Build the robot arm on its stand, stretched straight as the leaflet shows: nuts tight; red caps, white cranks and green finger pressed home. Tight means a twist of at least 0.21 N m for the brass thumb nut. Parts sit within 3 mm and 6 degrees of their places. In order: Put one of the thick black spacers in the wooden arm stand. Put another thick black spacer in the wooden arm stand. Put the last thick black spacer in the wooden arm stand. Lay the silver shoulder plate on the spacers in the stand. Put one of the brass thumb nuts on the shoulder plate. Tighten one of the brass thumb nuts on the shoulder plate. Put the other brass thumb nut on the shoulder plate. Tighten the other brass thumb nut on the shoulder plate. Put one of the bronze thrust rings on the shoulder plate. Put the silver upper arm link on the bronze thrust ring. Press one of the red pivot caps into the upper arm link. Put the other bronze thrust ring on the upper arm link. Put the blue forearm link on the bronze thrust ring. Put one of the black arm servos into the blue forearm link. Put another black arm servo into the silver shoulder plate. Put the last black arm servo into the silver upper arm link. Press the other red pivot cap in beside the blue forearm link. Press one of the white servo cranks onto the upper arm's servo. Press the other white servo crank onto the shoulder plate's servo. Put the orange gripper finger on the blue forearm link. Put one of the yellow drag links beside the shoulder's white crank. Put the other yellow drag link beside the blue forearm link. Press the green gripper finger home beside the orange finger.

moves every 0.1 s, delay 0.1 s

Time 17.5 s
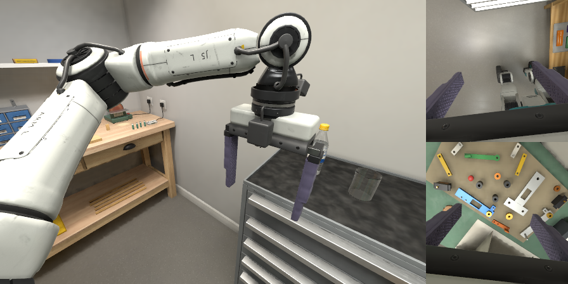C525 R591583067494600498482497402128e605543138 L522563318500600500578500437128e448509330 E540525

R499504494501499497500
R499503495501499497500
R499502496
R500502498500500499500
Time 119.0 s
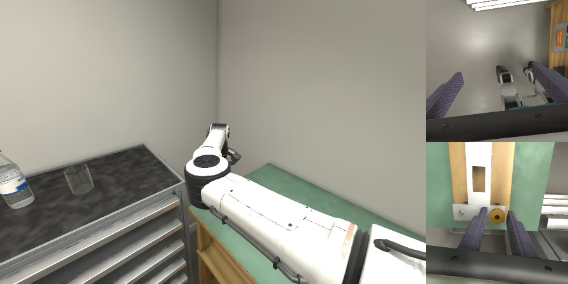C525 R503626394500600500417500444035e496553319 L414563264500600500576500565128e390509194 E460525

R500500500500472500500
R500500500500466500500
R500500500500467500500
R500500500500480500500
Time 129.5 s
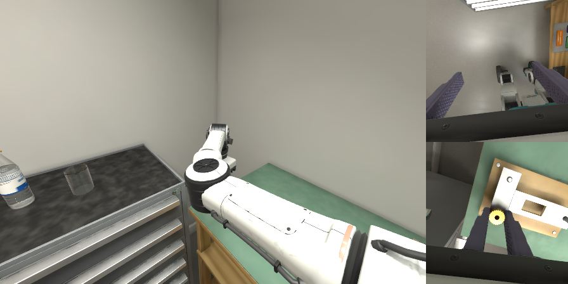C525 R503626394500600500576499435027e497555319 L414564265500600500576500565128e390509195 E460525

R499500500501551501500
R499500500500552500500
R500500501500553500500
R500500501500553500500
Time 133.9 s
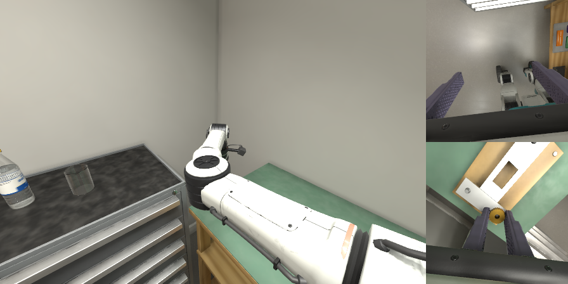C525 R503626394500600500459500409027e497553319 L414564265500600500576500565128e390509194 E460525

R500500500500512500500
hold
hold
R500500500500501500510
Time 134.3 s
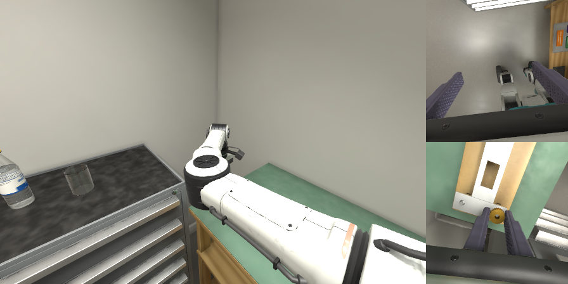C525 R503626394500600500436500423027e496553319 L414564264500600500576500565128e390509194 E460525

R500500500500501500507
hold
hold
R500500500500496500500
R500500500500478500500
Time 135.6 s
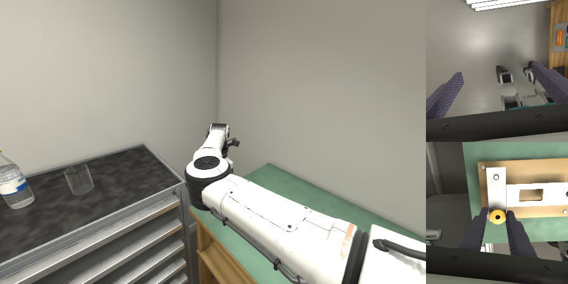C525 R503626394500600500557500418034e497554319 L414564264500600500576500565128e390509194 E460525

R500499500
hold
R500500500500500500466
hold
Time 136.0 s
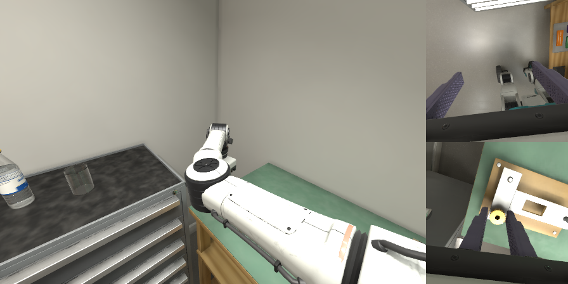C525 R503626394500600500577500436034e497555319 L414564264500600500576500565128e390509194 E460525

hold
hold
R499500501501504500500
R499500501501522500500
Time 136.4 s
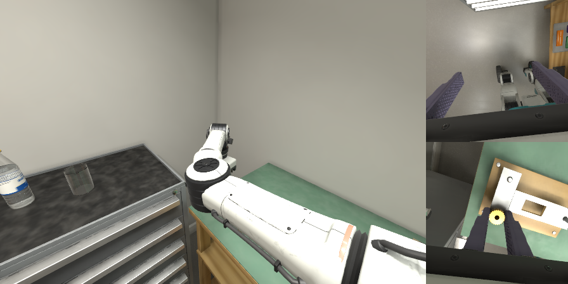C525 R503626394500600499577500436027e497555319 L414564265500600500576500565128e390509194 E460525

R499500500500542500500
R499500500500551501500
R499500500500553500500
R499500500500554500500
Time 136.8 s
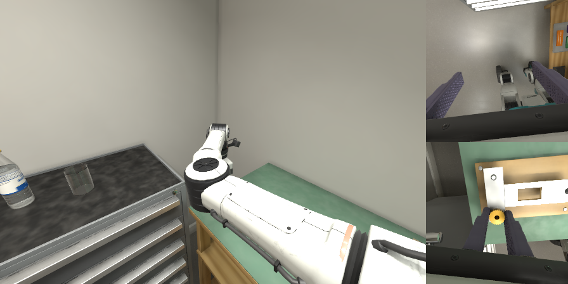C525 R503626394500600500536500407028e496554319 L414564265500600500576500565128e390509194 E460525

R500500501500553500500
R500500501500553500500
R501500500500549500500
R500500500500530500500
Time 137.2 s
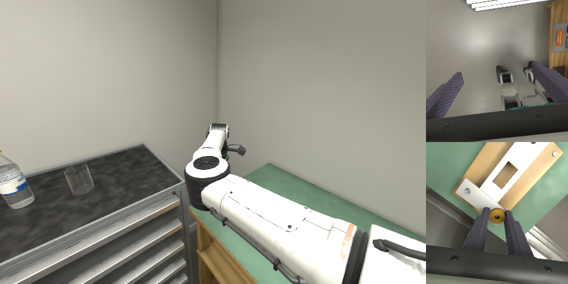C525 R503626394500600500458500409027e496554319 L414564265500600500576500565128e390509194 E460525

R500500500500512500500
hold
hold
R500500500500501500510
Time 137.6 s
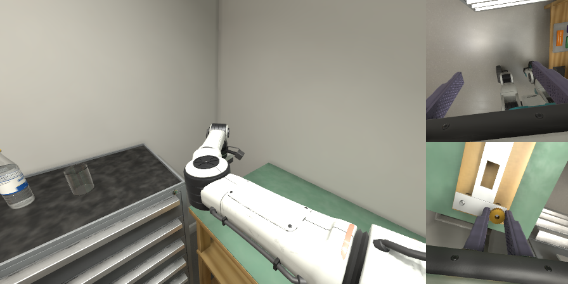C525 R503626394500600500436500423027e496553319 L414564264500600500576500565128e390509194 E460525

R500500500500500500507
hold
hold
R500500500500497500500
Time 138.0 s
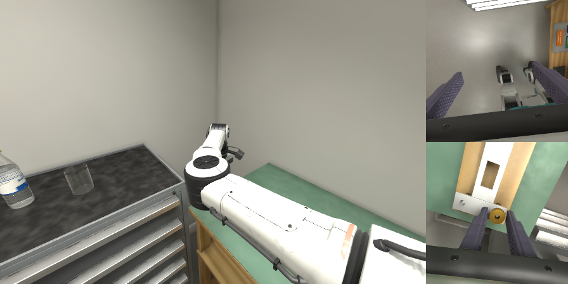C525 R503626394500600500436500423034e496553319 L414564264500600500576500565128e390509194 E460525

R500500500500479500500
R500500500500459500500
R500500500500450500500
R500500500500448500500
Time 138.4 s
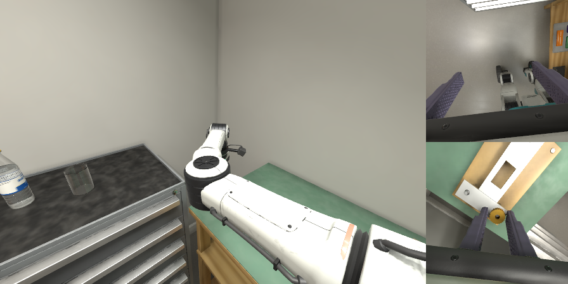C525 R503626394500600500472500404034e496554319 L414564264500600500576500565128e390509194 E460525

R500500500500448500500
R500500500500448500500
R500500500500448500500
R500500500500452500500
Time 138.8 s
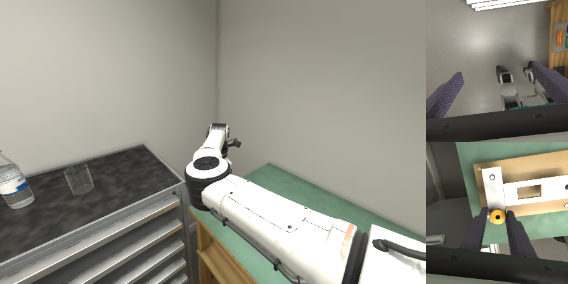C525 R503626394500600500549500413034e497554319 L414564264500600500576500565128e390509194 E460525

R500500500500470500500
hold
hold
R500500499500500500466
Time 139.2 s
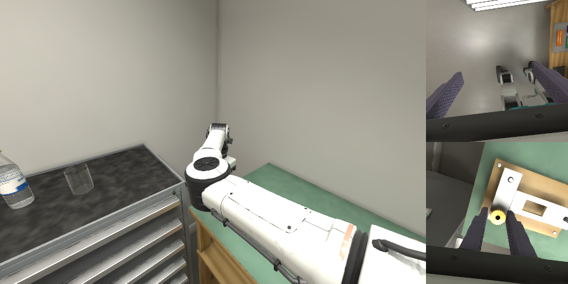C525 R503626394500600500577500436034e497554319 L414564264500600500576500565128e390509194 E460525

hold
hold
hold
R499500501500504500500
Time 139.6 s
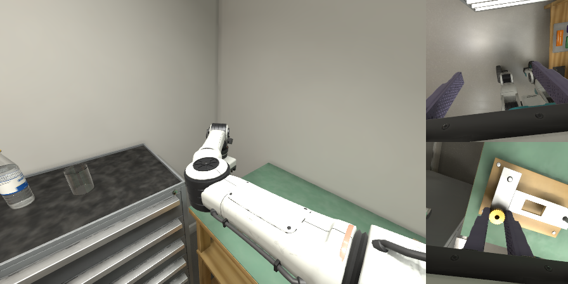C525 R503626394500600500577500436027e497554319 L414564265500600500576500565128e390509194 E460525

R499500501500522500500
R499500501501542500500
R499500500501551500500
R499500500500553501500
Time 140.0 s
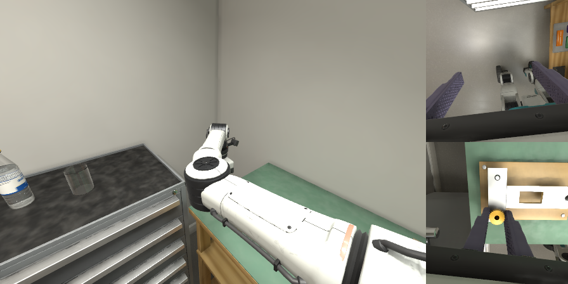C525 R503626394500600500545500411027e496554319 L414563265500600500576500565128e390509195 E460525

R500500501500554500500
R501500501500553500500
R500500501500552500500
R500500500500549500500
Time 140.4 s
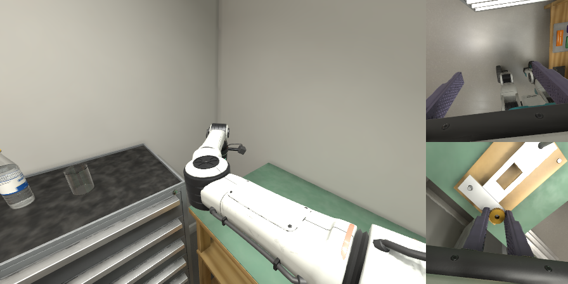C525 R503626394500600500468500405028e496553319 L414564265500600500576500565128e390509194 E460525

R500500500500531500500
R500500500500512500500
hold
hold
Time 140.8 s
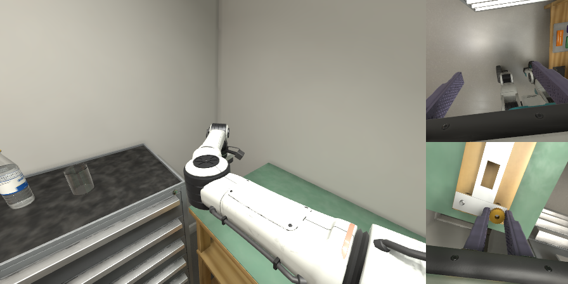C525 R503626394500600500436500423027e496553319 L414564264500600500576500565128e390509194 E460525

R500500500500506500500
R500500500500510500500
R500500500500507500500
hold
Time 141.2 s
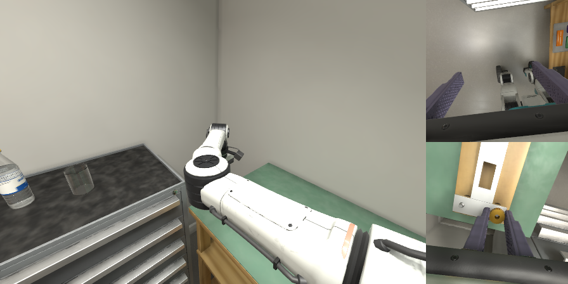C525 R503626394500600500430500428027e496553319 L414564264500600500576500565128e390509194 E460525

hold
R500500500500506500500
R500500500500510500500
R500500500500507500500
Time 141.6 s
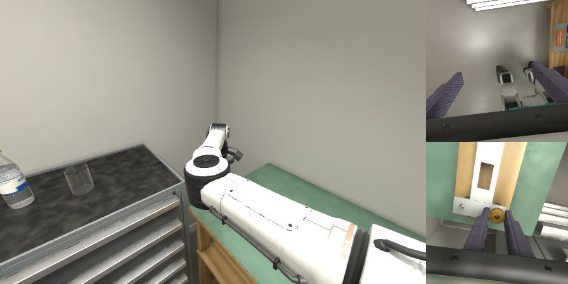C525 R503626394500600500426500432027e496553319 L414564264500600500576500565128e390509194 E460525

hold
hold
R500500500500505500500
R500500500500510500500
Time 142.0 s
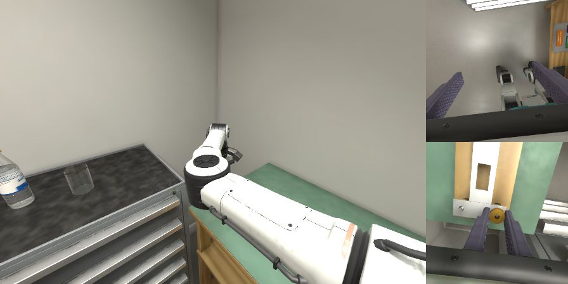C525 R503626394500600500423500436027e496553319 L414564264500600500576500565128e390509194 E460525

hold
R500500500500502500500
hold
hold
R500500500500506500500
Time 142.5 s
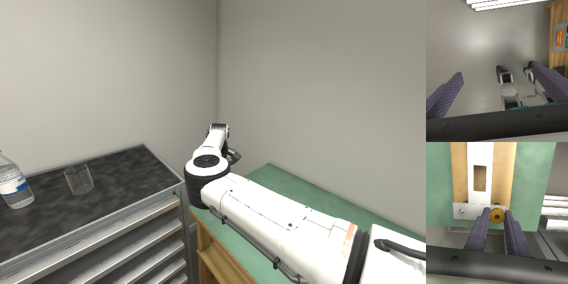C525 R503626394500600500419500442026e496553319 L414564264500600500576500565128e390509194 E460525

R500500500500510500500
R500500500500507500500
hold
hold
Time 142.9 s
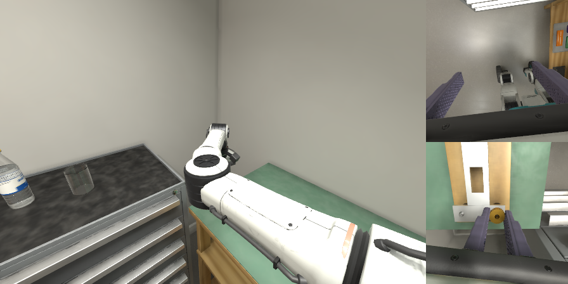C525 R503626394500600500414500449026e496553319 L414564264500600500576500565128e390509194 E460525

R500500499500506500500
R500500499500510500500
R500500500500508500500
hold
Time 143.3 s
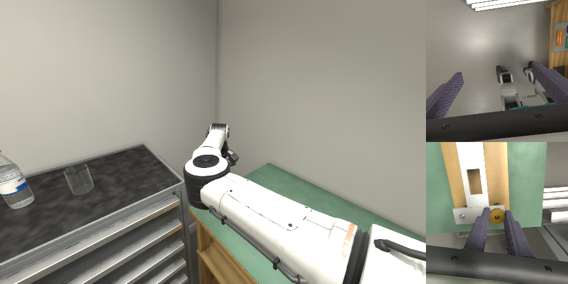C525 R503626394500600500410500456027e496553319 L414564264500600500576500565128e390509194 E460525

hold
R500500500500501500510
hold
hold
hold
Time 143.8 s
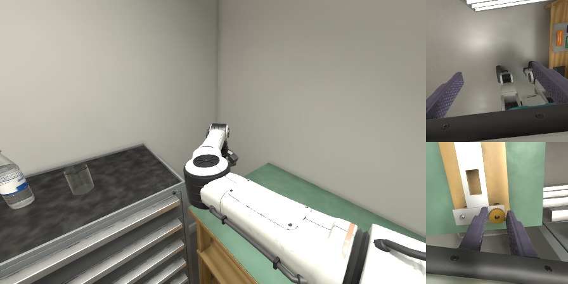C525 R503626394500600500410500457037e496553319 L414564264500600500576500565128e390509194 E460525

R500499500
R500493500
R502484499500499500500
R514476492500494500500
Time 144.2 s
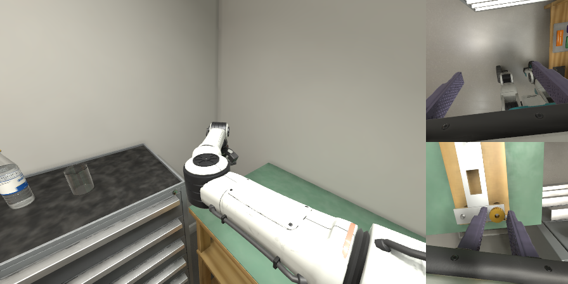C525 R503623394500600500410500457036e496552319 L414564264500600500576500565128e390509194 E460525

R530472484500487500500
R543475476500480500500
R551482471499475500500
R555490468499473499500e497501497
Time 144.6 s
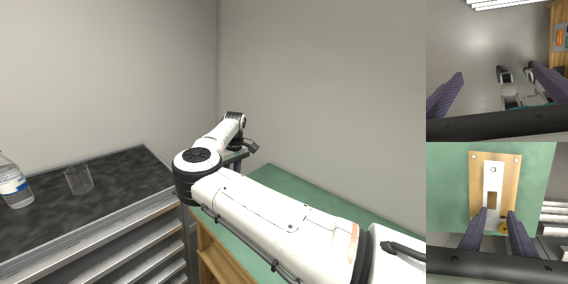C525 R517613386500600501422500438036e492547316 L414564265500600500576500565128e390509195 E460525

R557497466499473499507e500506499
R557502465499472499500
R557503465499472499500
R556505465499472499500
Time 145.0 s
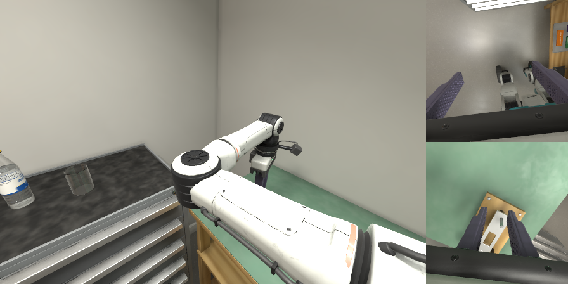C525 R542611372499600501454500411044e492548315 L414564265500600500576500565128e390509195 E460525

R556505464499472499500
R556505463499473499500
R555505463500473500500
R554505463500472500500
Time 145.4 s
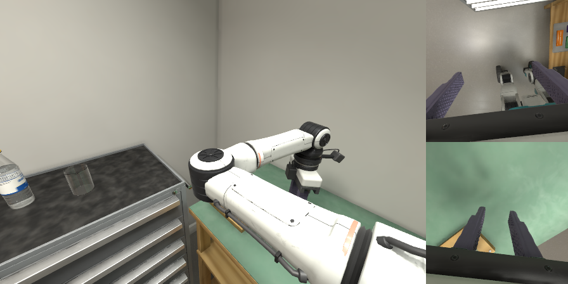C525 R566613357499600500493500400043e498551321 L414564264500600500576500565128e390509194 E460525

R553505462499472499500
R552505461499472499500
R552505461500472499500
R552505460500472499500
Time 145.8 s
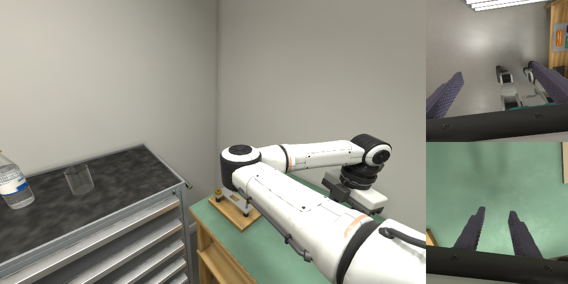C525 R590616340499600500535501406043e513553331 L414564264500600500576500565128e390509194 E460525

R551504459500472499500e552510515
R550504459500472499500e556511510
R550505459499472499500
R550505459499472500500
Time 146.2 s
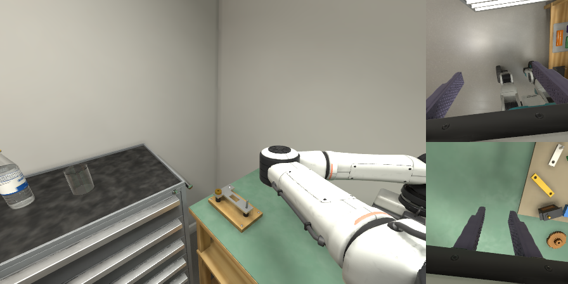C525 R613618322500600501570501429043e537557338 L414564264500600500576500565128e390509194 E460525

R549504458500472500500
R549504456500473499500
R548504456500473499500e559501486
R548504456500472499500e558499481
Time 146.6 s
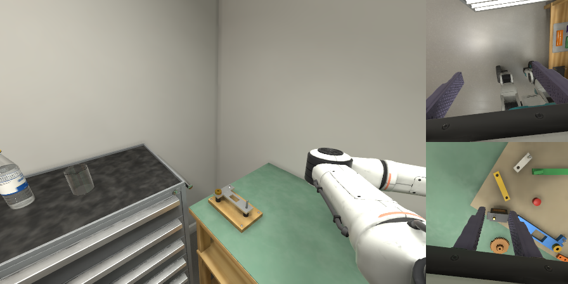C525 R634620304499600500593501463043e564558337 L414564264500600500576500565128e390509194 E460525

R548505456500472499500
R547505455500473499500
R546504454500473499500
R545504454500473499500
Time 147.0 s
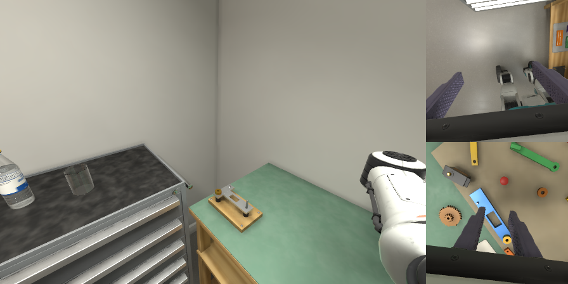C525 R656622285499600500600501504043e590555327 L414564264500600500576500565128e390509194 E460525

R544505454499473499500
R540507458499475499500
R534509464500479499500
R525513473500484499500
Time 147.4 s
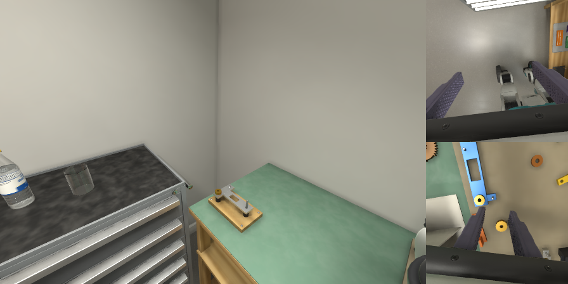C525 R674624266499600500591501541043e611545309 L414564265500600500576500565128e390509194 E460525

R517516481499489498500
R509516492
R503512499499499499500
R500506501
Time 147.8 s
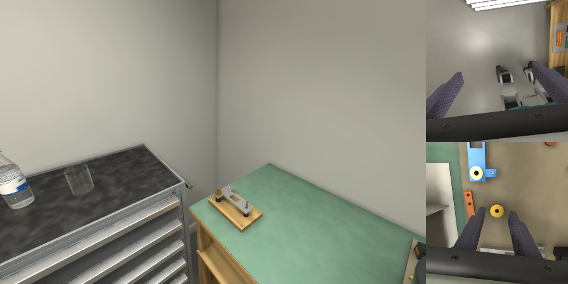C525 R680630259500600500585500553043e619543297 L414564264500600500576500565128e390509194 E460525

R499502500500500500500
hold
R500500500
hold
R500504500
